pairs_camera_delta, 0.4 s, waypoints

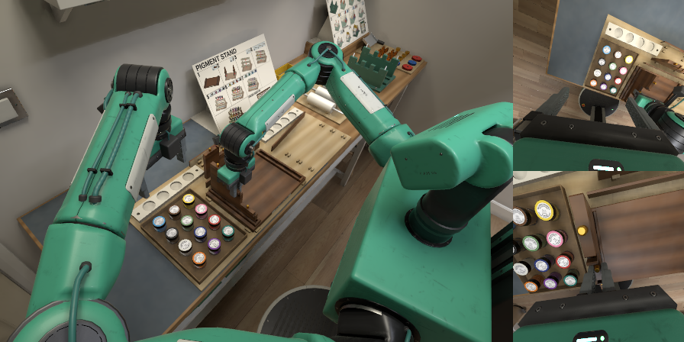R -64 61 912, -8 67 74, 64 -53 55, 12. L -199 5 638, -8 67 74, 48 -63 62, 110. Camera 832, 8 -67 -74

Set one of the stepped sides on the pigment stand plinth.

R: position x=+1 y=+4 z=+5 rotation rx=+0.1 ry=+0.0 rz=+0.1 grip=-12 | L: position x=+0 y=+0 z=+0
